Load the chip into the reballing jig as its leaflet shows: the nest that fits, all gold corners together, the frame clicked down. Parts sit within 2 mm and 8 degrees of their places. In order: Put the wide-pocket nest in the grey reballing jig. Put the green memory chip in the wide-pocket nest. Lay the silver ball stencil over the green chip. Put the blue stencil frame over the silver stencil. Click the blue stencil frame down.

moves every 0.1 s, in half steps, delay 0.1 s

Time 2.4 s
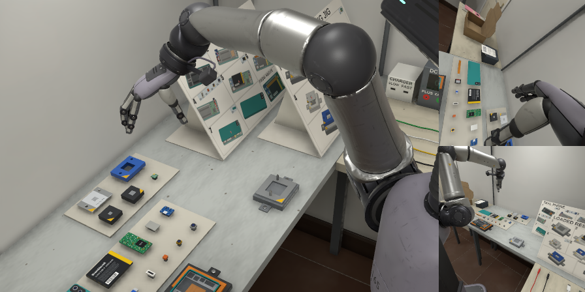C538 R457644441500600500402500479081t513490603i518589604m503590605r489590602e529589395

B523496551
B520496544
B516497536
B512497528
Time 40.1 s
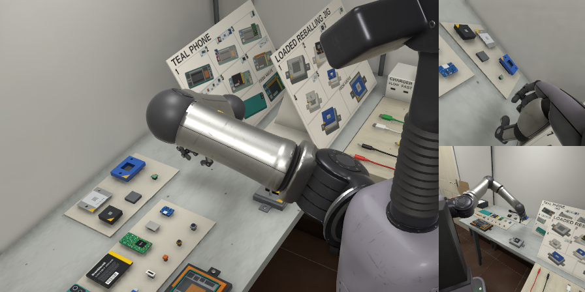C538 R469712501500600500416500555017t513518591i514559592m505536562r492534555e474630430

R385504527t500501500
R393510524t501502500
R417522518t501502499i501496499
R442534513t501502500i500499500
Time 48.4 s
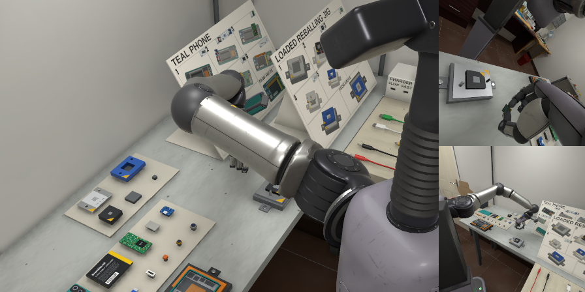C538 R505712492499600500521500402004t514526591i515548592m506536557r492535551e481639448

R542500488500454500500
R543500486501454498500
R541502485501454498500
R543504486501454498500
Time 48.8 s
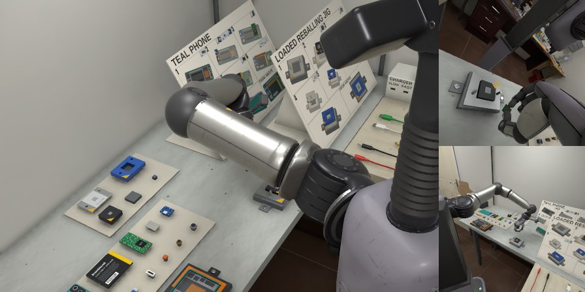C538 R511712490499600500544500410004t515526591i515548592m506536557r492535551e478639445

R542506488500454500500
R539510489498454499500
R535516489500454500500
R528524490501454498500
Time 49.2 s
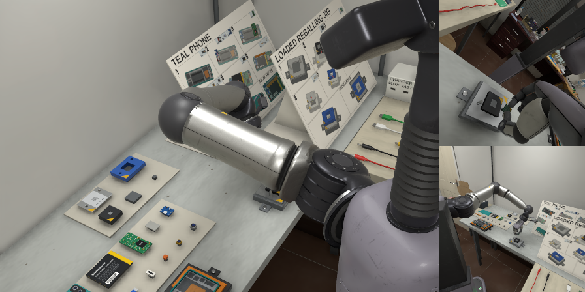C538 R518714488500600500568500426004t515526591i515548592m506536557r492535551e476639441

R520532492501454498500
R512528495501462498500
R506518496500478500500
hold
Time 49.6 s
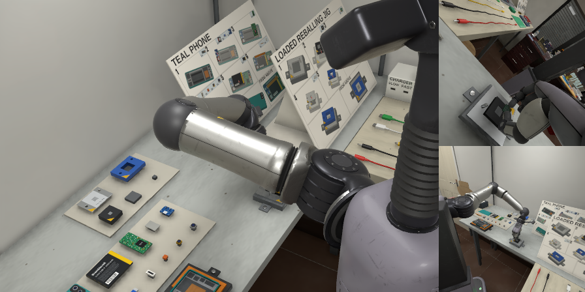C538 R522719487500600500584500446004t515526591i515548592m506536557r492535551e474640438

hold
hold
R501510498
R501518498
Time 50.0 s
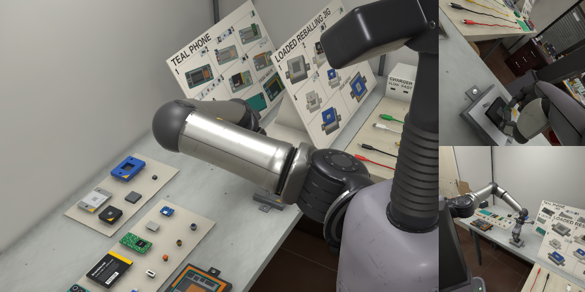C538 R522720487500600500585500447004t515526591i515548592m506536557r492535551e474640438

R501518498
hold
hold
hold
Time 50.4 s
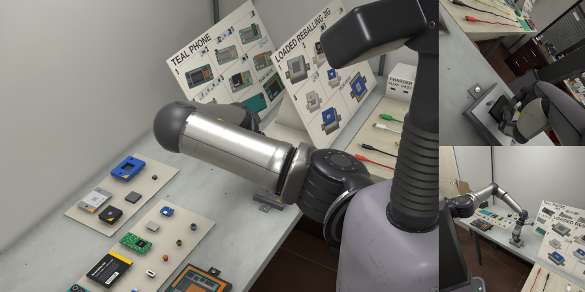C538 R522722487500600500585500447004t515526591i515548592m506536557r492535551e474641439

R502500496500494500500
R502502496500490500500
R502504496
R501506498
hold
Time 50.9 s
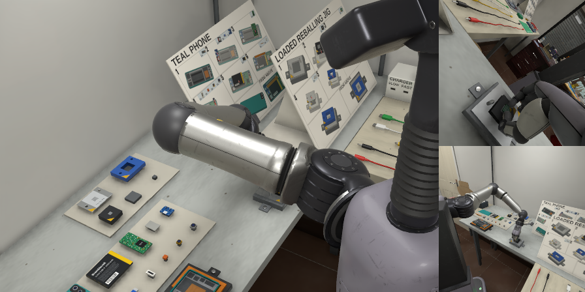C538 R522723487500600500587500451004t515526591i515548592m506536557r492535551e474641438

R501504498
hold
hold
Rt500502499
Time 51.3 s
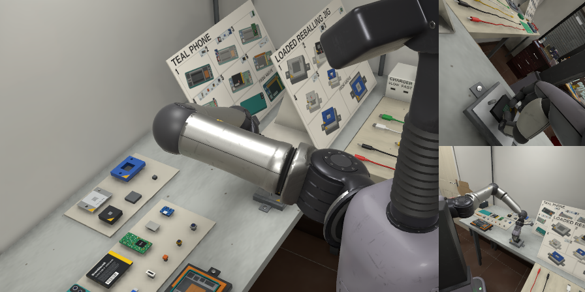C538 R522723487500600500587500451004t515526591i515548592m506536557r492535551e474641438

Rt500501500i500499500
Rt500499500i500501500
Rt500498500i500503500
Rt500496500i500504500
Rt499494501i499505500
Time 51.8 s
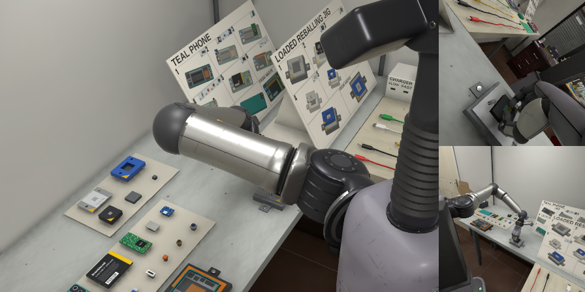C538 R522723487500600500587500451005t515525591i515549591m506536557r492535551e474642438

Rt500495500i499508500m500500502r500499502
Rt500496500i499507500m500500503r500499503
Rt500498500m500500504r500499504
Rt500502500i500501501m500500503r500500503
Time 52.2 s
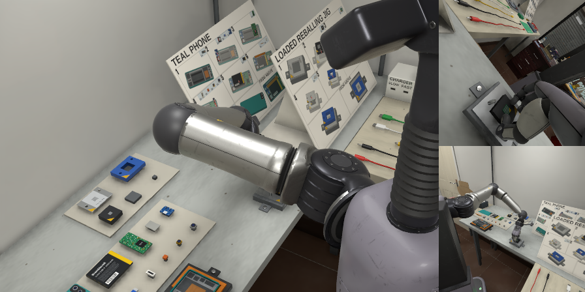C538 R522724487500600500587500451014t514520590i515556591m506536560r492534553e474642438

Ri500498500
Ri500497500m500500499r500500499
Rt500502499m500500498r500500498
Rm500500497
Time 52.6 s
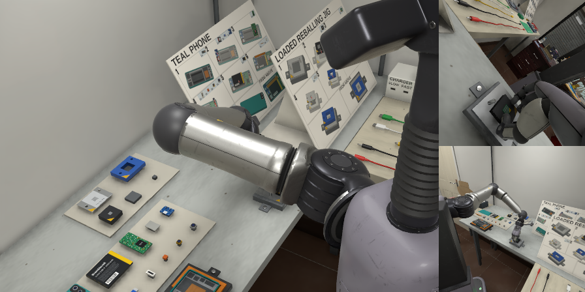C538 R522724487500600500587500451010t514522590i515554591m506536560r492534553e474642438

Ri500499500r500500498
Rt500500501i500502501m500500503r500500502
R496486498t500500501
R492462498504504497500
R483446498506512496500
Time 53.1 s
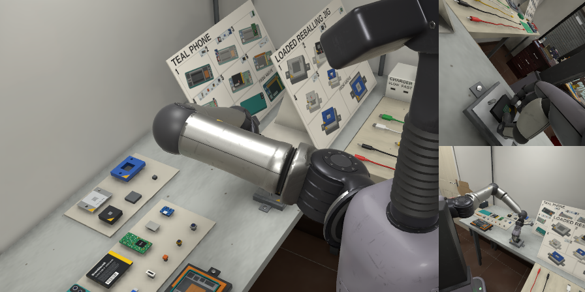C538 R522722487500600500587500451010t514523591i515556592m506536562r492534555e474641437

R474444498506526496500
R463456497506538496500t499492500i499508500
R454470499505546496500t498486501i498514500
R446482499505548496500
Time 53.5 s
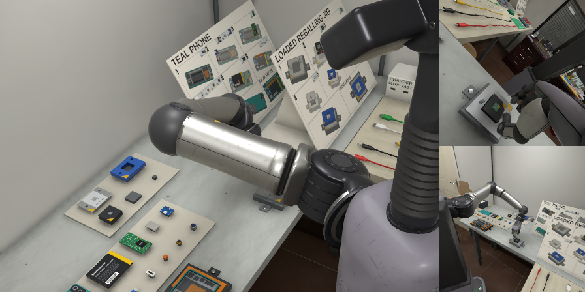C538 R517714487503600504578500437016t514519591i514560592m506536563r492534555e473639435

R443488498505548496500t499492500
R441492497505546496500
R441494497503546495500
R443496498503546495500
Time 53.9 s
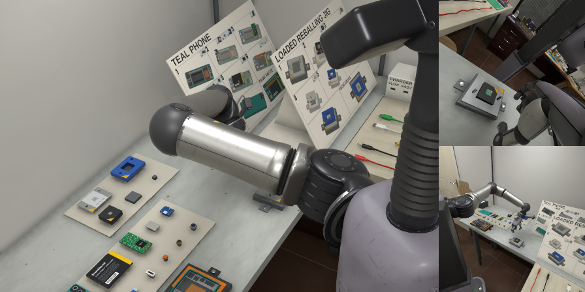C538 R507712487507600505557500418032t512509591i513570592m506536563r492534555e473641436

R442496499503548495500
R442496499503548495500
R442498499503546495500
R443498498501546494500
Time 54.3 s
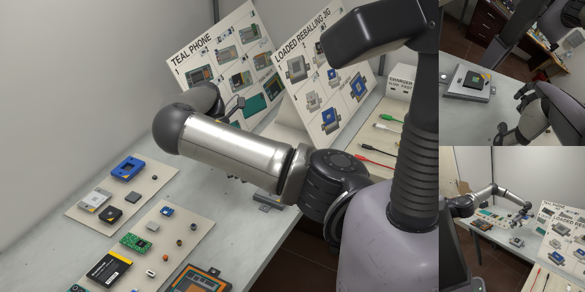C538 R497711487512599504531500405032t513509591i513570592m506536563r492534555e474642439

R443498498500546496500
R442498499500548496500e516492526
R442500499500548496500e521480529
R440500498501548494500e519484528
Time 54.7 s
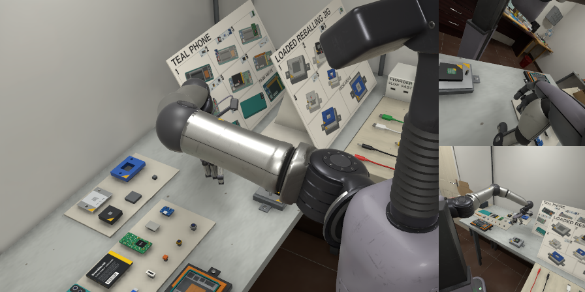C538 R486711487517599500503500400032t513509591i513570592m506536563r492534555e477641443

R442498499501546494500
R442498499499546493500
R442498499498546495500
R442498499498548495500
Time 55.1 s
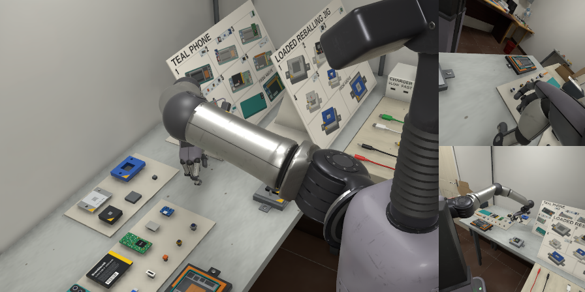C538 R476711487520598495475500403032t513509591i513570592m506536563r492534555e479640446

R442498499498548495500
R442498499498548495500
R444498500496548495500
R444498500496548495500
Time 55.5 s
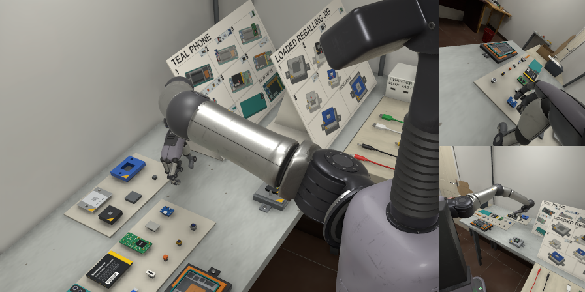C538 R466711487521597488448501414032t513509591i513570592m506536563r492534555e480641448

R444500500496546495500
R444500500497546496500
R444498500497546496500
R442498499495548497500
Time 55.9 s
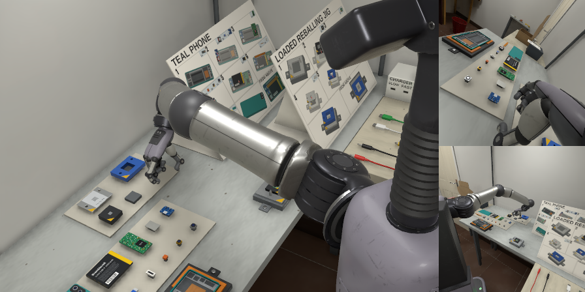C538 R454712487519596478424501435032t513509591i513570592m506536563r492534555e480642449

R442498499495548497500
R445498499495548497500
R445498499495546497500
R445498499494546499500
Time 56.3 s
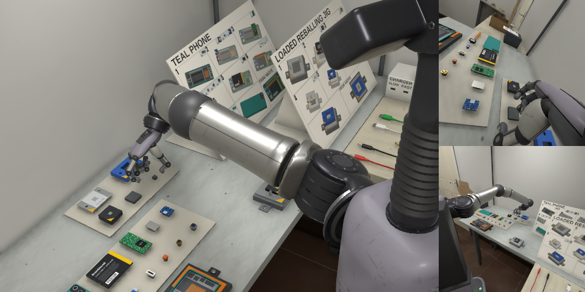C538 R445711487515595471410501456032t513509591i513570592m506536563r492534555e480642448

R444498500494546499500
R446498499494548499500
R446498499496548500500
R446500499496548500500
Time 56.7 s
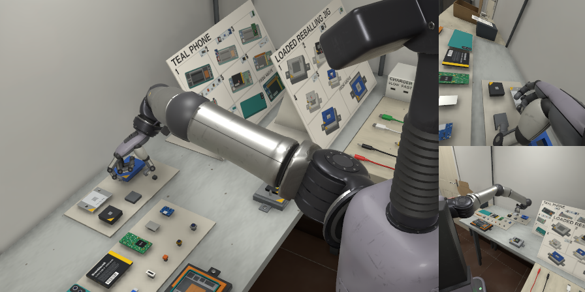C538 R435711487506593464401500483032t513509591i513570592m506536563r492534555e478641446

R445500499495546502500
R445500499493546501500
R445502499493546501500
R446504499495548502500
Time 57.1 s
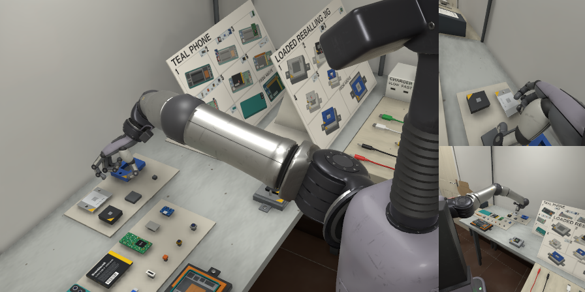C538 R423712487494591460401501515032t513509591i513570592m506536563r492534555e477641443

R447506498495548502500e489496481
R452512498496548503500
R457522496498546504500
R470532498499540502500
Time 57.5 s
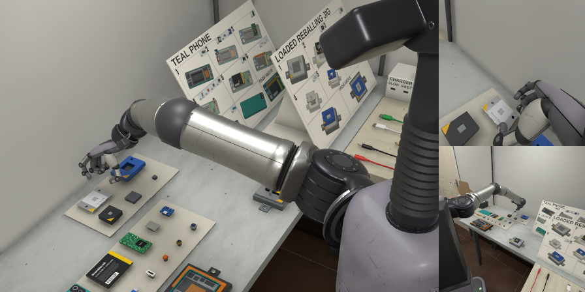C538 R414714487481590461410500543032t513509591i513570592m506536563r492534555e474640439

R481538497500528500500
R492532498
hold
R502506501
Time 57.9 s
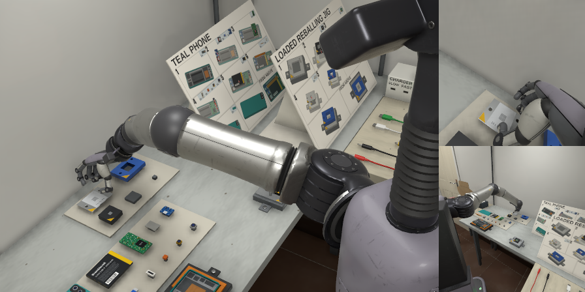C538 R411720487477590463416500554032t513509591i513570592m506536563r492534555e473643437

hold
hold
R502510496
R504520497
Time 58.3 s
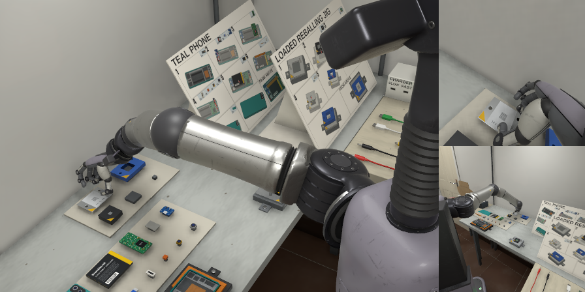C538 R411721487477590463416500554032t513509591i513570592m506536563r492534555e473643437

R504526497
R503524499
R501520498
R503516499
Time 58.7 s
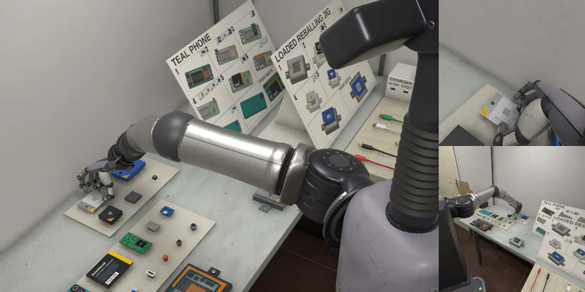C538 R411726487477590463415500553032t513509591i513570592m506536563r492534555e473647438

hold
hold
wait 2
R501498498t500504500i500498500
Rt500503500i500497500m500500499
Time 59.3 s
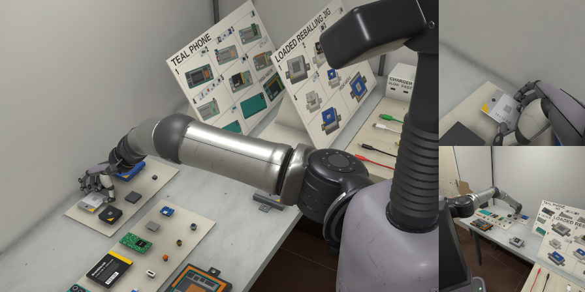C538 R411727487477590463416500553030t512510591i513569592m506536563r492534555e474647439

hold
Rt500499500i500499500
Rt500502500i500497499m500500499r500500499
Rt501505500i501495499m500500497r500500497
hold
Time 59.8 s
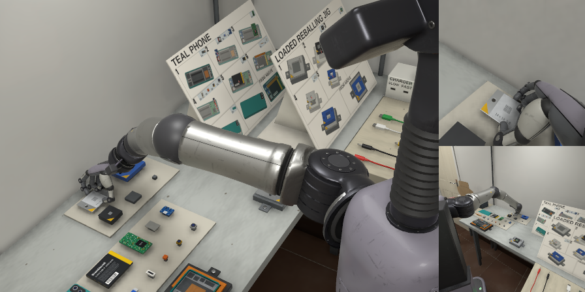C538 R411727487477590463415500553029t513510591i513568592m506536561r492534554e474648439

Rt501506499i501494499m500500497
Rt500506499m500500497r500500498
Rr500500498
Rm500500497r500500498
hold
R504490497m500500497r500500498
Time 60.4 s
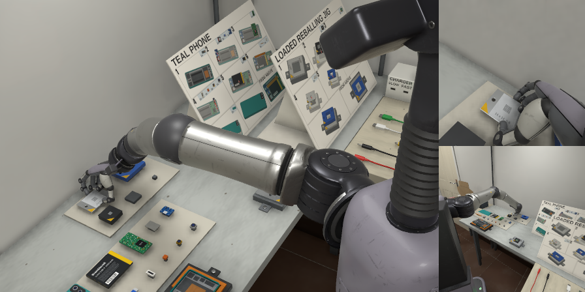C538 R411727487477590463416500553029t513511591i513568592m506536556r492534550e474648439

R507472499
R517452497
R530436498m500501499r500501498
R555434497
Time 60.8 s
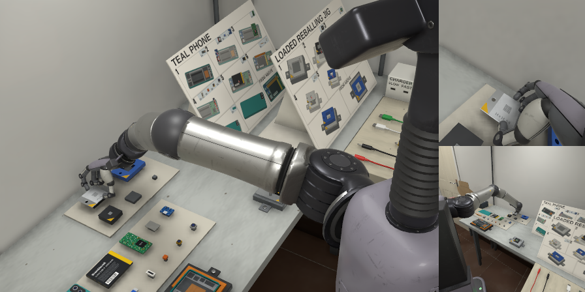C538 R415719487477590463416500554030t513511591i513568592m506537553r492535548e473641437

R586442499
R612456501
R628472500r499501500
R635486500
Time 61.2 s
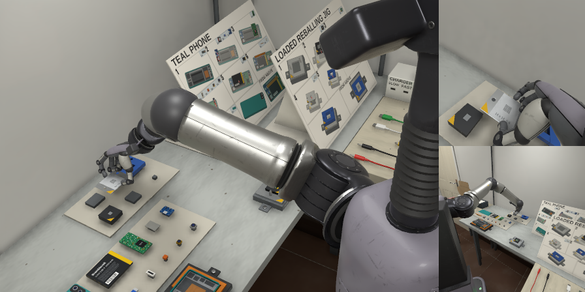C538 R431712487477590464416500554030t513511591i513568592m506537553r492535547e476630435

R636494498
R636498498
R637500501
R637500501
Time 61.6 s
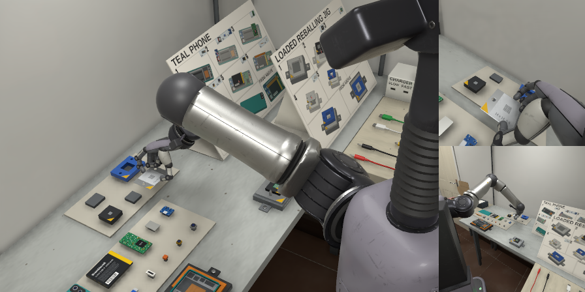C538 R457711488476590464416500554030t513511591i513568592m506537553r491536547e479625437

R637500501
R638498499
R638498499
R636500498
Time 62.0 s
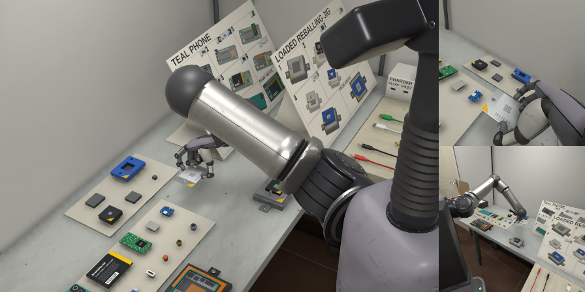C538 R478711488477590464416500554030t513511591i513568592m506537553r491536547e482626444

R635500500
R635500500
R635500500
R629504499
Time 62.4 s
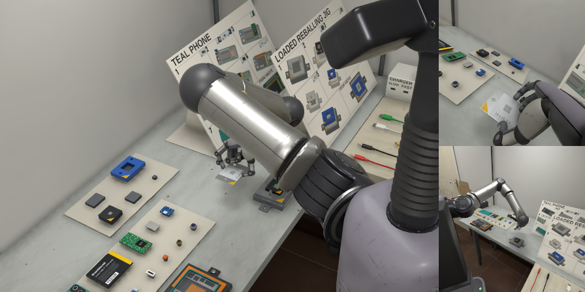C538 R502711488477590463416500554030t513511591i513568592m506537553r491536547e488632454

R615508499
R593518498
R564528497
R539536498
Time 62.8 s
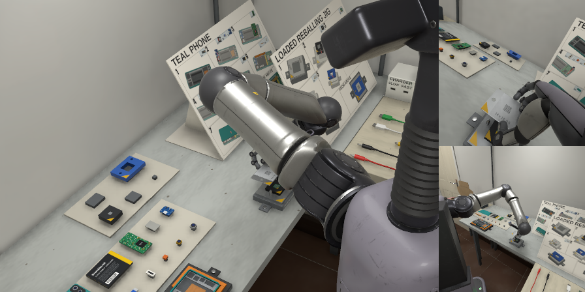C538 R520714489477590463416500554030t513511591i513568592m506537553r491536547e496639464

R519536498
R507528499
R501516498
hold
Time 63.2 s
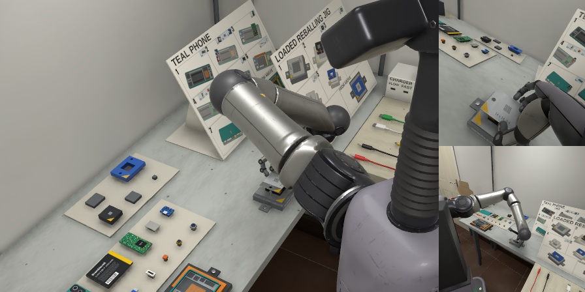C538 R522720489477590463415500553030t513511591i513568592m506537553r491536547e499642466

R499500497
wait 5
R497498496
hold
hold
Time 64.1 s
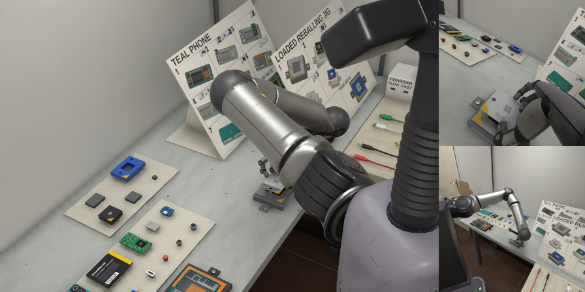C538 R522720488477590463415500553030t513511591i513568592m506537553r491536547e499642466

hold
R499500497
R499502497
R499504497
R501506498
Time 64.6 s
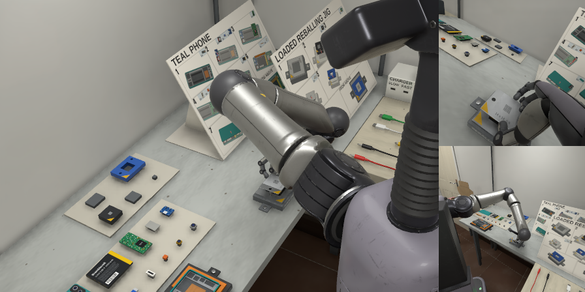C538 R522720488477590463415500553030t513511591i513568592m506537553r491536547e499642466

R501508498
R499510497
R499510497
R499508497
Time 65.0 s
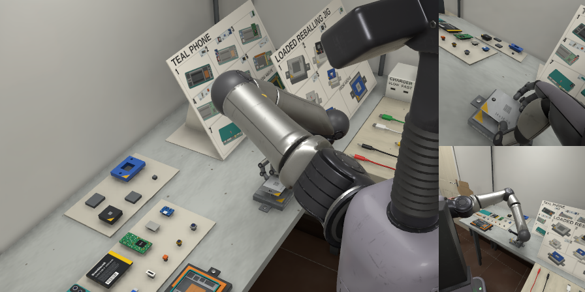C538 R522723488477590463415500553030t513511591i513568592m506537553r491536547e499643467

hold
hold
hold
hold
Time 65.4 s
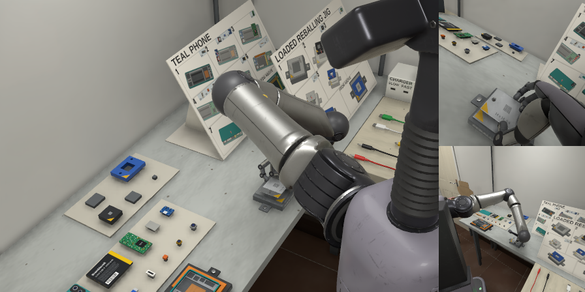C538 R522723488477590463415500553030t513511591i513568592m506537553r491536547e500643467

Rt499504499i500496499
Rt500501500i500499500
Rt500499500i500501500
Rt500498500i500502501
Rt500497501i500504502
Rt500497501i500502501
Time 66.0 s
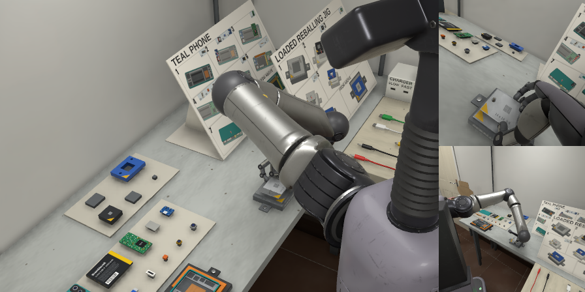C538 R522723488477590463416500553032t513509591i513570592m506537553r491536547e499643467

Ri500501501
R498490499
R498478499
R499460497m500499503r500499503
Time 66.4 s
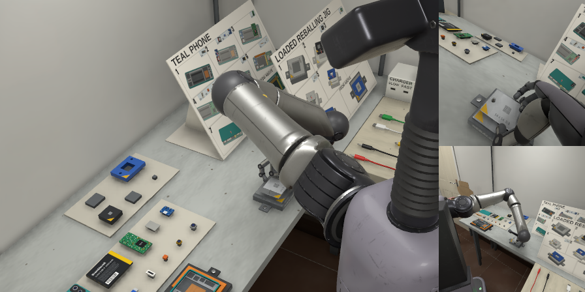C538 R522721488477590463416500553035t513507592i513571594m506537553r491536547e499643466

R499450497m500500505r501498505
R499460497500498500500m500500505r501498506
Ri500500499m500500505r500499505
Rm500500505
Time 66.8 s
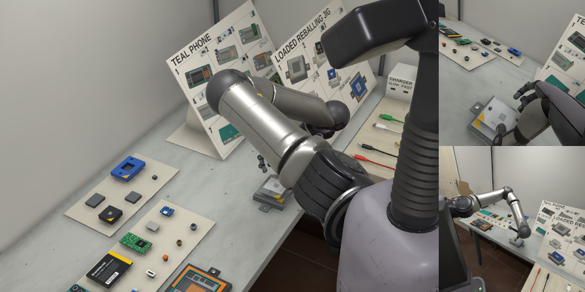C538 R522715488477590463415500553035t513507592i513571594m506537559r492534553e497641465

Rt500501500r500500502
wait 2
Rt500499503i499502504
Rt501494508i499508509
Rt501488511i500514511
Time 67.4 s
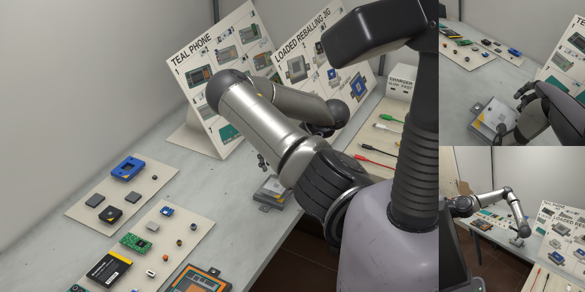C538 R522715488477590463415500553038t513506596i512575597m506537562r492534555e497641465

Rt501484508i501512507
Rt501489503
Rt499495500i500503500
Rt499497499
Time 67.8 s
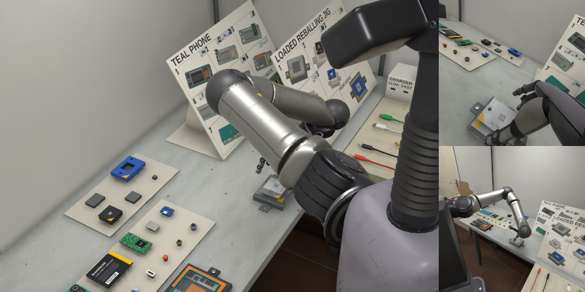C538 R522715488477590463415500553058t514492604i513587604m506537562r492534555e497641465

hold
hold
R479488502505500498500t500509501i500496501
R455478508510500494500t500509502i500491502
R424476517514500491500t500512502i500493502e457456453
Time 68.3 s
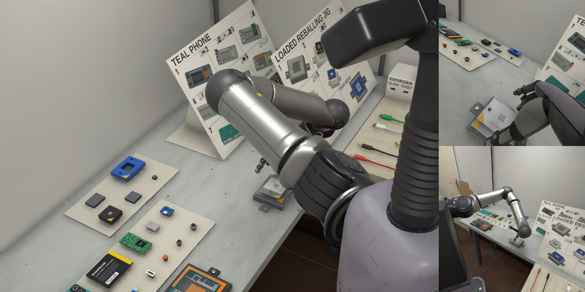C538 R520714489478591464415500553055t513494604i512586605m506537562r492534555e494639462

R401482521514500491500t500504500i500497500
R388488526514502491500t500504501i500496501
R383492527515502492500t500509500i501490501m500500498r500500498
R378494527515502492500t500501500i500499500m500499500r500500501
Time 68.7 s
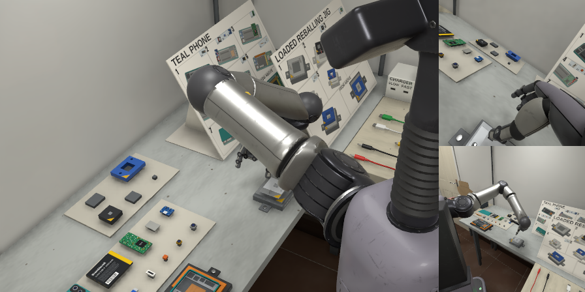C538 R503712493483594472415501553045t513501605i512580606m506537562r492534555e486631452

R377496529515500492500t500506500i500495500m500500499r500500499
R377498529514500491500t500494500i500504499m500500501r500500501
R377498529515500492500t500495499
R378496527515502492500
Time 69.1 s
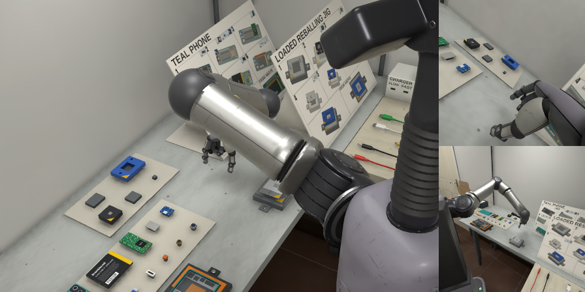C538 R482712499488597480415501553040t513504605i513576606m506537562r492534555e480629443

R378496527515502492500
R378496527515500492500t500499500
R377498529515500492500
R379498530515500492500
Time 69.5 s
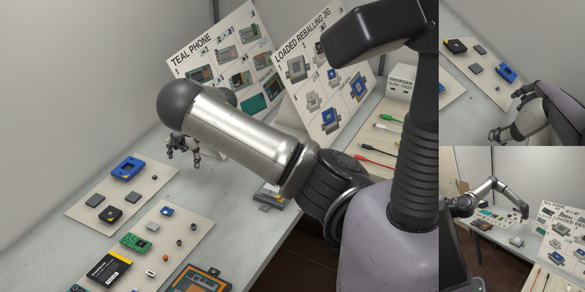C538 R461711505493599488416500554045t513500604i513579606m506537562r492534555e476631437

R380498528515502492500
R384500528515502492500
R392502526515502492500
R410508521
